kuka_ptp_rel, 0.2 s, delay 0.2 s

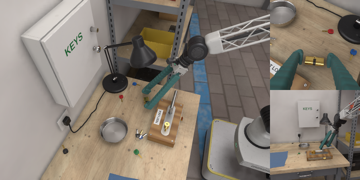R joints -12 7 110 12 33 160, 849 219 51, 48 22 -85, 42 -91 0, 84. Torso joints 170. Camera 682 908 979, 21 -60 -77, -94 -33 -1

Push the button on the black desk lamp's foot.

PTP_REL {A1 -0.03, A2 -0.06, A3 0.05, A4 -0.03, A5 0.00, A6 0.05}
